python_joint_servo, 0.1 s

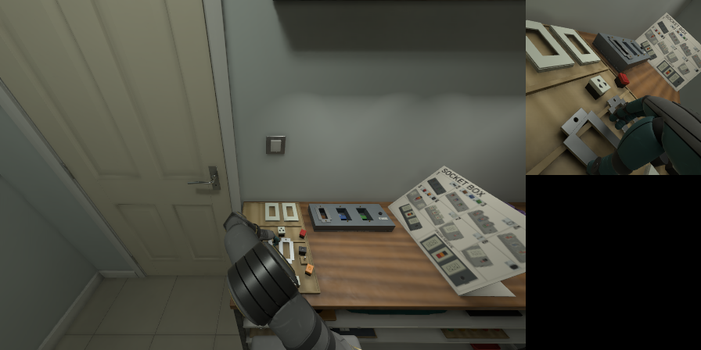R joints -64 39 -36 99 -17 60 124, 458 145 40, 10 1 -100, 18 -98 1, 57, tips 13 7 106, 20 78 106, 5 75 105. Torso joints 536. Base. Camera 28 159 677, 82 0 -57, 0 -100 0
arm.servo_j([-1.117, 0.681, -0.636, 1.722, -0.292, 1.041, 2.158])
arm.gripper.move(0.057)
arm.move_thumb(0.013, 0.007, 0.106)
arm.move_index(0.020, 0.078, 0.106)
arm.move_middle(0.005, 0.075, 0.105)
torso.move(0.536)
base.move(0.000, 0.000, 0.000)

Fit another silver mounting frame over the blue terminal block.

arm.servo_j([-1.103, 0.705, -0.627, 1.708, -0.278, 1.041, 2.157])
arm.gripper.move(0.067)
arm.move_thumb(0.013, -0.001, 0.105)
arm.move_index(0.020, 0.079, 0.106)
arm.move_middle(0.005, 0.080, 0.105)
